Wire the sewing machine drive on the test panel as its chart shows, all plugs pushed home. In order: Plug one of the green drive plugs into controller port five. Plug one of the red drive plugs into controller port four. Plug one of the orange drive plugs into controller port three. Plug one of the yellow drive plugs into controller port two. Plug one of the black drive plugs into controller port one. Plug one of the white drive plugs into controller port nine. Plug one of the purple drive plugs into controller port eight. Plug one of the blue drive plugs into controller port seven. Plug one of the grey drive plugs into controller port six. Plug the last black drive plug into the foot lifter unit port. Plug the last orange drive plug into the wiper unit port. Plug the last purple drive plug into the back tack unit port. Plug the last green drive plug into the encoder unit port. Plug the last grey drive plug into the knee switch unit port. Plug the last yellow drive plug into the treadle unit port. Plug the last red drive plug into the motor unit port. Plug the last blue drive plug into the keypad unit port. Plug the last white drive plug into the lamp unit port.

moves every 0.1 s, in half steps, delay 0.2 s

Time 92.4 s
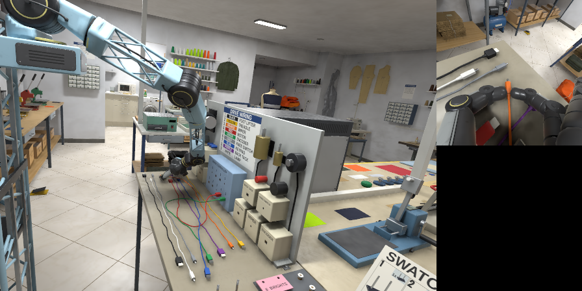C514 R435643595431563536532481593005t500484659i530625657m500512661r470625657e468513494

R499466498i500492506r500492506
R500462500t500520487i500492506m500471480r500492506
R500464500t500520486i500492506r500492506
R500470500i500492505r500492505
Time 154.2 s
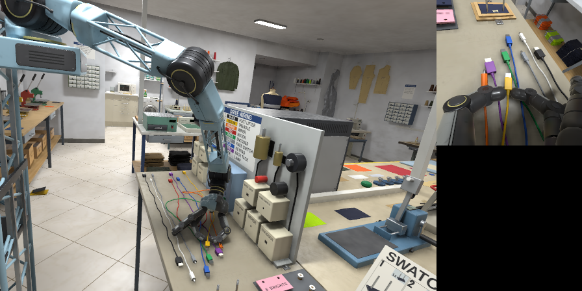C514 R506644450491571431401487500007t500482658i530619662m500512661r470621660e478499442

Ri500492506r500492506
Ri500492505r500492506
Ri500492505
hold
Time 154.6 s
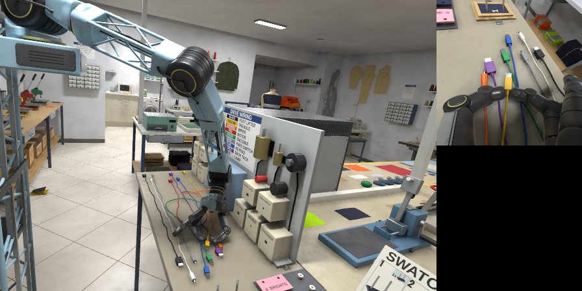C514 R506643450490571431401486500007t500482659i530611668m500512661r470617663e478499442

Ri500493504r500492506
R499500498
R499492498
R499482498t500521486i500497501r500492506
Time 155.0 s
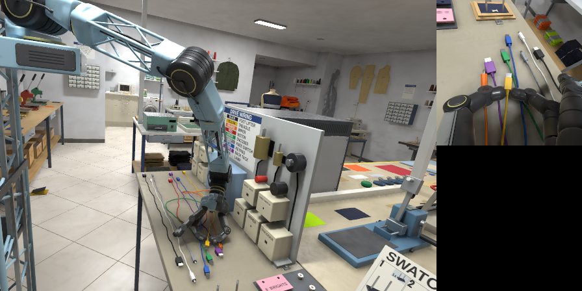C514 R506643450490571431401486500007t500482659i530602673m500512661r470616665e478499442

R499472498
R500464500i500497501m500470479r500497502
R500460500i500496501
R501466502
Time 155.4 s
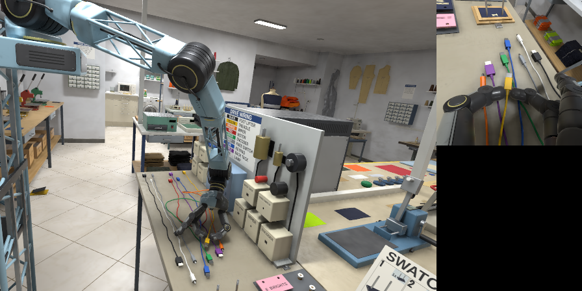C514 R506639450490571431401486500007t500482659i530598675m500511660r470608670e479496441

R501474502
R498486501
R498492501
hold
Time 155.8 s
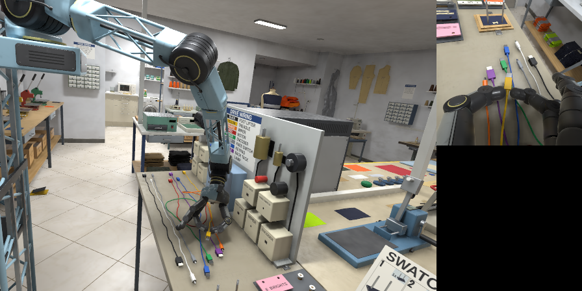C514 R506633450491572431401487500007t500481660i530594676m500511661r470605672e480490439

hold
R502500499
hold
R500496503499494498500
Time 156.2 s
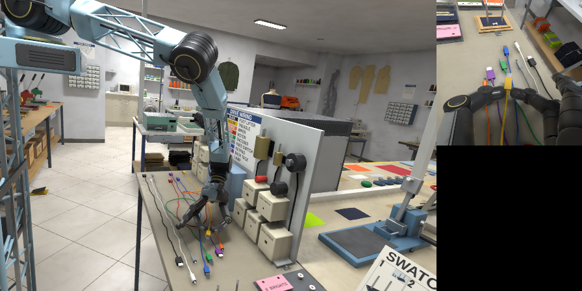C514 R505633450490571431401487500007t500481660i530594676m500511661r470605672e480489439

R497492507499488498500e500490497
R499484513500478497500e504478502
R500480514500472497500
R501476519500466497500
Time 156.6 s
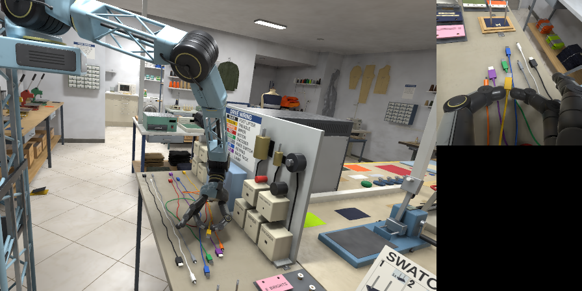C514 R506631451495571430401487495007t500481660i530594676m500511661r470605672e480488439

R499474520500462497500
R500472522500460497500
R500470522502460496500
R500472522502462496500
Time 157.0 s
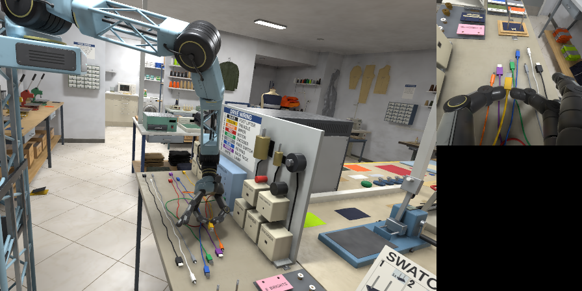C514 R506627455514572431405489470007t500481660i530594676m500511661r470605672e482481441

R501470519502462496500
R501472519500460497500
R502472520503460498500e504464502
R500472522503460498500
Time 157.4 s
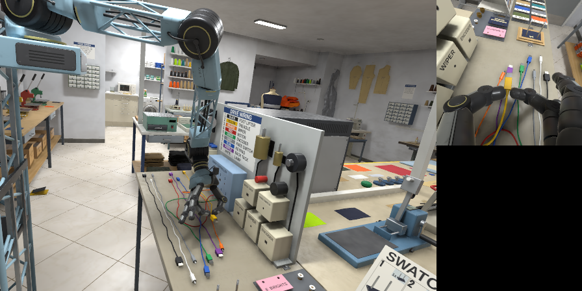C514 R507621459533572439416492446007t500481660i530594676m500511661r470605672e483471444

R499474520503460498500
R498476526503460498500
R495482531503460498500
R491486540503460498500
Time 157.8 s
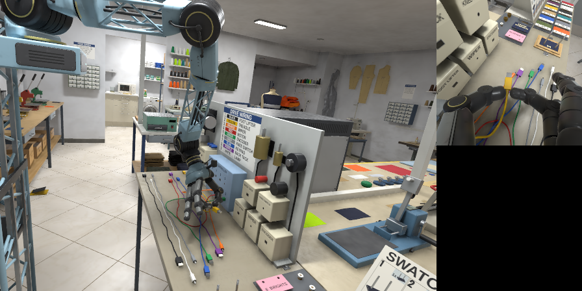C514 R507615464550572452435495424007t500481660i530594676m500511661r470605672e483463445

R486494544503462498500
R483498553503462498500
R479504561503460498500
R477506565503460498500
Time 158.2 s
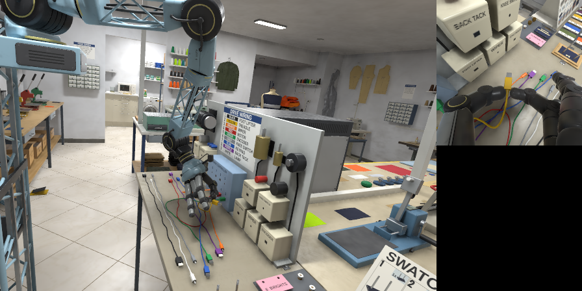C514 R505613472562572469458497409007t500481660i530594676m500511661r470605672e483459448

R475508566504460499500
R476510568504460499500
R476510568504460499500
R476510568504460499500
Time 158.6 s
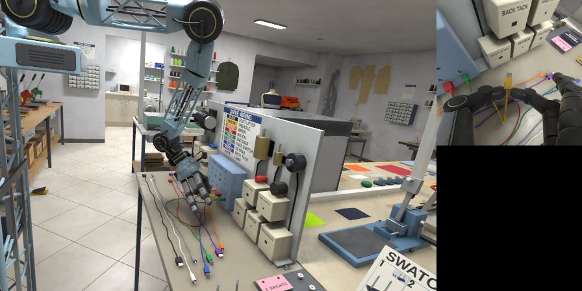C514 R501614486568572489485499401007t500481660i530594676m500511661r470605672e484460453

R476508568506460501500
R477510565506460501500
R478508566506460501500
R476510568504458502500
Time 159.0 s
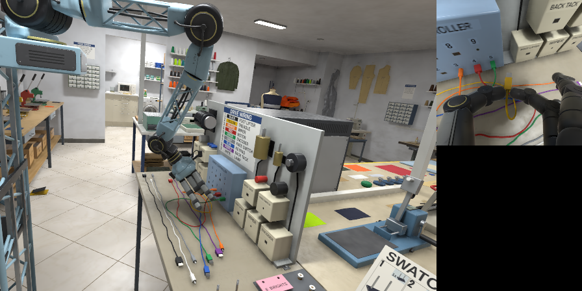C514 R496616500569572510512502401007t500481660i530594676m500511661r470605672e484462459

R478508569504458502500
R479508568504460502500
R482510569504462502500
R487518575504468502500
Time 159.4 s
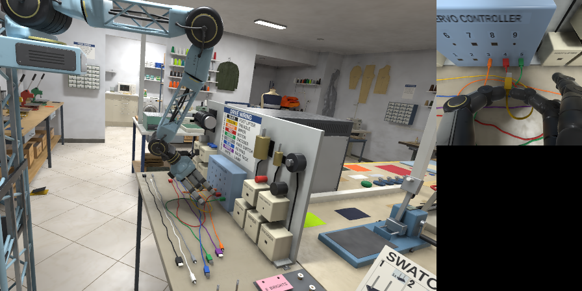C514 R491618514562572530540504408007t500481660i530594676m500511661r470605672e484463463

R493526581504478502500
R502532579501494502500
R512534570500508500500
R518534561499516498500
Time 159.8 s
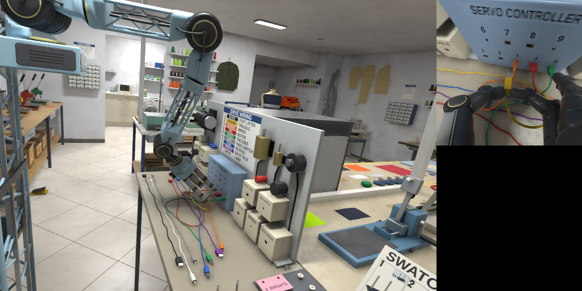C514 R489622530555572543557507418007t500481660i530594676m500511661r470605672e483465469

R521534551499518498500
R522522538499514498500
R522510524
R515500511500502500500
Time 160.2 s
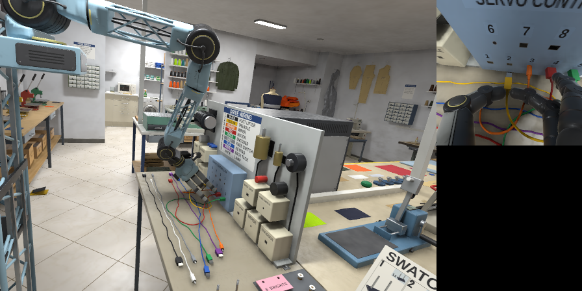C514 R492629542559572537548506412007t500481660i530594676m500511661r470606672e482473480

hold
hold
hold
R502500503500502500500
